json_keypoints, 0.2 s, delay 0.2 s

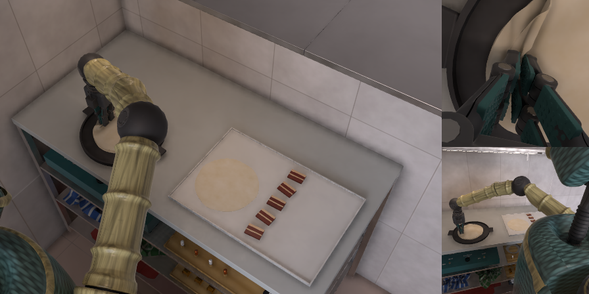R 733 386 32, -1 0 -100, 2 -100 0, 4. Camera -17 -600 1340, 51 35 -78, 55 -83 -1
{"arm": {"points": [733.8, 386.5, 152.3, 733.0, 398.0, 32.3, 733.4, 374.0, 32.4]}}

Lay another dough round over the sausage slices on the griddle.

{"arm": {"points": [734.5, 391.2, 151.8, 733.6, 407.6, 31.7, 734.1, 373.5, 31.9]}}
